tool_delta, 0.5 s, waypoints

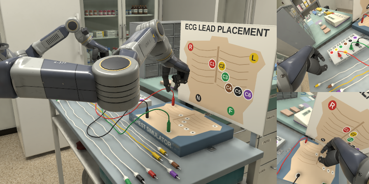R 119 268 868, -4 99 14, 88 -3 47, 5, tips 15 32 125, 16 61 125, 6 44 74, -10 40 66, -22 39 60. L -177 269 1208, 6 99 -13, -89 0 -45, 5, tips 15 -32 124, 15 -62 126, 7 -44 74, -10 -41 66, -22 -39 59. Base. Camera 422, 0 31 95, 100 1 0

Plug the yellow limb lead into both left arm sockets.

R398384485498434498501t500500500i500500500m500500499r500500500l500500500 L418576496501435495501t500500500i500500500m500500500r500501500l501501501 B500500500
